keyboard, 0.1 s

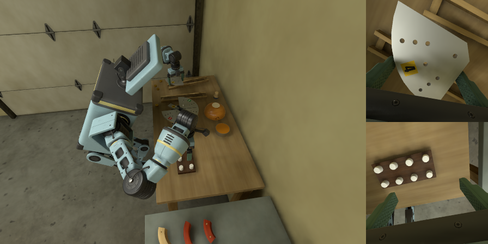R 18 744 497, 1 100 0, 14 0 -99, 110. L -57 837 1189, 0 100 1, 87 -1 50, 106. Base. Camera 1769, 0 74 67, 100 0 0

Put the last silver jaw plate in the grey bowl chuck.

L> a1 r7 s14 e5 x9
